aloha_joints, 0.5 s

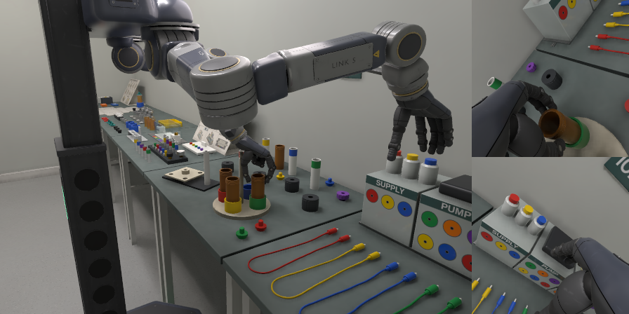R joints 91 80 -74 75 88 -68 -20, 451 -572 1063, 0 0 -100, 100 0 0, 96, tips 15 -12 123, 21 106 124, 4 106 125, -13 107 122, -28 104 102. L joints -14 84 -119 94 39 -65 105, 356 -157 890, 0 -2 -100, -90 44 -1, 42, tips 14 -19 124, 24 -76 126, 6 -76 125, -10 -42 56, -22 -41 51. Torso joints 637. Base. Camera -179 -942 1245, 48 83 -29, 86 -51 -1
[-0.246, 1.463, -2.069, 1.633, 0.675, -1.127, 1.838, 0.43, 0.014, -0.019, 0.124, 0.024, -0.076, 0.126, 0.006, -0.076, 0.125, -0.010, -0.042, 0.056, -0.022, -0.041, 0.051, 1.593, 1.400, -1.283, 1.303, 1.539, -1.186, -0.358, 1.00, 0.015, -0.012, 0.123, 0.021, 0.106, 0.124, 0.004, 0.106, 0.125, -0.013, 0.107, 0.122, -0.028, 0.104, 0.102, 0.637, 0.000, 0.000, 0.000]

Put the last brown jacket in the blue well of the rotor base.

[-0.221, 1.544, -2.000, 1.695, 0.764, -1.172, 1.787, 0.48, 0.015, -0.017, 0.124, 0.023, -0.078, 0.126, 0.006, -0.077, 0.125, -0.010, -0.040, 0.062, -0.022, -0.039, 0.057, 1.594, 1.399, -1.282, 1.304, 1.539, -1.187, -0.358, 1.00, 0.015, -0.012, 0.123, 0.021, 0.106, 0.124, 0.004, 0.106, 0.125, -0.013, 0.107, 0.122, -0.028, 0.104, 0.102, 0.636, 0.000, 0.000, 0.000]
